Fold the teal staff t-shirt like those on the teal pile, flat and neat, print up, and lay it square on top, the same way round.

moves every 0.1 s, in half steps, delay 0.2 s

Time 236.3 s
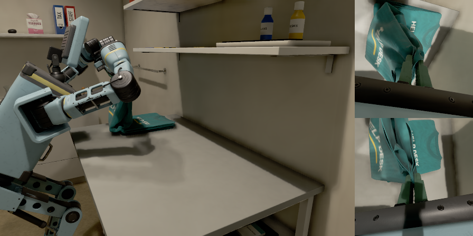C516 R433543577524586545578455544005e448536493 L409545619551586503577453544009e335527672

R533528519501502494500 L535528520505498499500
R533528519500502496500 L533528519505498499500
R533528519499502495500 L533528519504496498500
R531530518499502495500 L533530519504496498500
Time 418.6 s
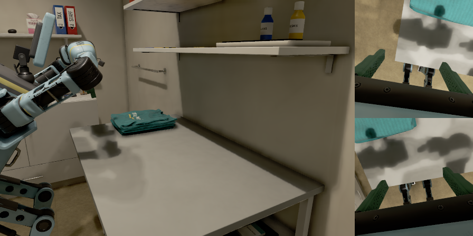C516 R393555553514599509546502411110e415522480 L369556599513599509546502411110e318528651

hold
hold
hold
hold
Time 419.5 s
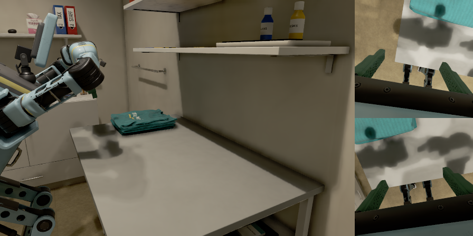C516 R395555553513599509546502411110e416522480 L370556600513599509546502411110e318528652

hold
hold
hold
hold
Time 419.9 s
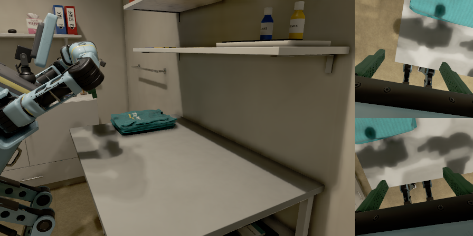C516 R395555553513599509546502411110e416522480 L370556600513599509546502411110e318528652

hold
hold
hold
hold
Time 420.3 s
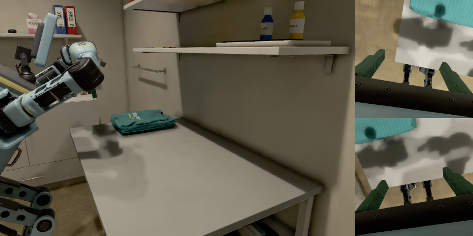C516 R395555553513599509546502411110e416522480 L370556600513599509546502411110e318528651

done
